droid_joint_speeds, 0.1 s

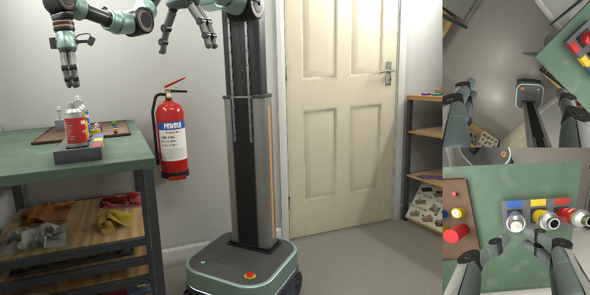R joints 40 -4 61 0 -101 -47, 619 -192 1066, 0 5 -100, 65 76 4, 20, tips 0 -19 146, 12 18 147, -12 18 147. L joints 39 -1 77 -1 -115 90, 595 232 1135, 0 0 -100, 0 -100 0, 126, tips 0 75 145, 12 -74 147, -12 -74 147. Torso joints 945. Base. Camera 1304 791 1058, -81 -55 -20, -55 84 -6

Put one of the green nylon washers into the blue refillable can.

[0.12, -0.04, -0.24, -0.04, 0.10, 0.02, 0.84, 0.000, 0.000, 0.000, 0.000, 0.000, 0.000, 0.000, 0.000, 0.000, 0.08, 0.06, -0.20, 0.07, 0.10, -0.01, 0.00, 0.000, 0.000, 0.000, 0.000, 0.000, 0.000, 0.000, 0.000, 0.000, 0.000, 0.079, 0.103, -0.17]
